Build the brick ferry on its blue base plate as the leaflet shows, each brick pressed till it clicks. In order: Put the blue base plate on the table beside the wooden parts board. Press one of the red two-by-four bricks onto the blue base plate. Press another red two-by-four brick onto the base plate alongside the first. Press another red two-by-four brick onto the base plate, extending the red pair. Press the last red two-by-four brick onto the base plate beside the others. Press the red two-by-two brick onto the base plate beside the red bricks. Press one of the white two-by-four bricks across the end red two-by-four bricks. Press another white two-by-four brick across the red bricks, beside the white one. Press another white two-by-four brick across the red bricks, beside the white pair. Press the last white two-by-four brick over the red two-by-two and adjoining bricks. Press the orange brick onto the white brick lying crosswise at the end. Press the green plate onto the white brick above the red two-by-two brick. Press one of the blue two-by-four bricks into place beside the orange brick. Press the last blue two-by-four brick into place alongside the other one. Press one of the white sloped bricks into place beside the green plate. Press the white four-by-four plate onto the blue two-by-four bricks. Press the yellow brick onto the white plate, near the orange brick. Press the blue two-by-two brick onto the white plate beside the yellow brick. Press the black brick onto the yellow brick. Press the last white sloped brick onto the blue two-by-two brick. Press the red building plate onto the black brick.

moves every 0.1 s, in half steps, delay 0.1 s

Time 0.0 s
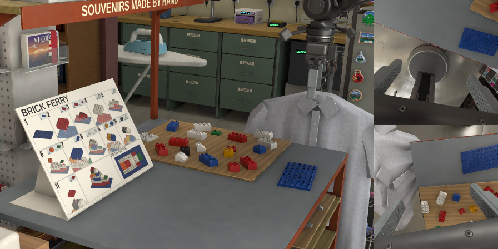C518 R612596683500600500468500405110e675520679 L583587582500600500533500595110e618503520

hold
R500496500 L500496500
R500484500e500484500 L500484500e500486500
R500468500e500468500 L500470500e500468500
R499454498e500456500 L502456499e500456500
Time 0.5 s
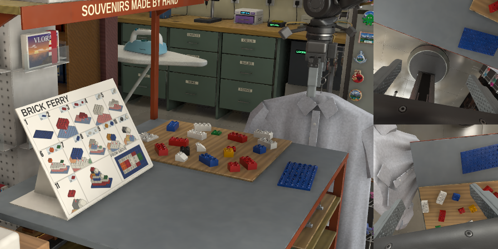C518 R612592683500600500468500405110e675517679 L583583582500600500533500595110e618500520

R501446498e501452496 L501446498e504454499
R502446499e501452496 L500444500e504454499
R500452500e499454498 L499452498e502456499
R500458500e500458500 L500460500e500458500
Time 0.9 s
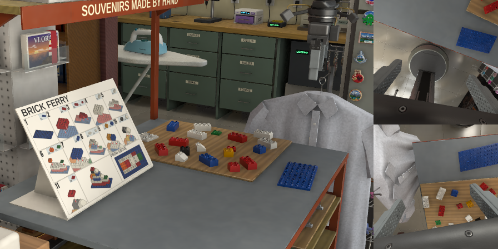C518 R612581683500600500468500405110e675507678 L583572582500600500532500595110e618490520

R500460500e500458500 L500460500e500458500
R500460500e501460502 L500460500e498458501
R500458500e501458502 L502458499e500456500
R500456500e500456500 L500456500e500456500
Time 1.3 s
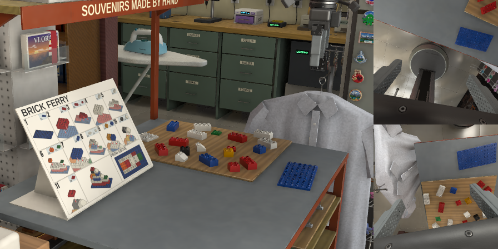C518 R612573683500600500468500405110e675499678 L583564582500600500533500595110e618482520

R500458500e500456500 L499458498e500456500
R499462498e499460502 L499462498e496458501
R499474498e500468506 L500474500e494464502
R500488500 L500488500e496480501
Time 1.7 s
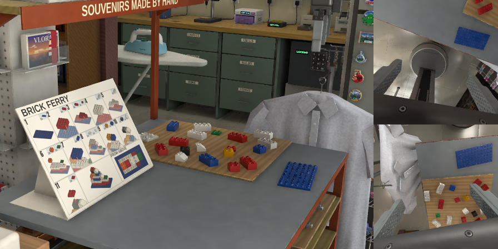C518 R612566683500600500468500405110e675491679 L583557582500600500533500595110e618473520

hold
hold
hold
hold
B501500501
